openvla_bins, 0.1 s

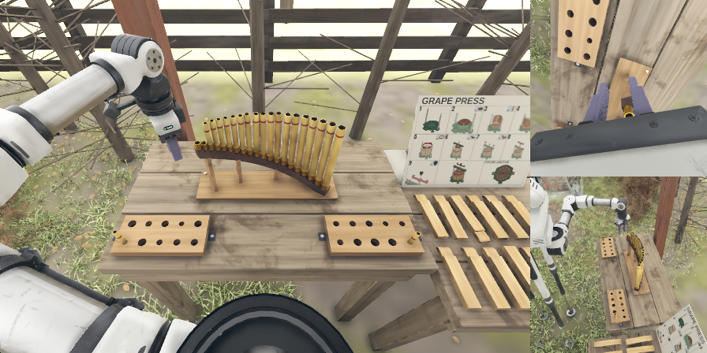R -220 -63 601, 0 65 76, -52 -64 56, 31. Base. Head 0 49. Camera 630, 0 -66 -75

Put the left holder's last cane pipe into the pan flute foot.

116 142 126 128 128 127 71 128 128 128 128 128
